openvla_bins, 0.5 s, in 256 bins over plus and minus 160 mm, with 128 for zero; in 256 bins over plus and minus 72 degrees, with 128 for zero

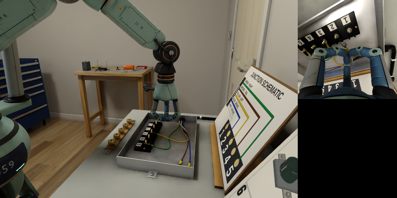R 64 81 708, 3 95 31, 93 -14 35, 2, tips 0 -9 132, 10 7 133, -7 2 132. Base. Camera 343, -3 -95 -31

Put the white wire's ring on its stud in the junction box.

121 126 145 129 134 130 1 128 128 128 128 128 128 128 128 128 128 128 128
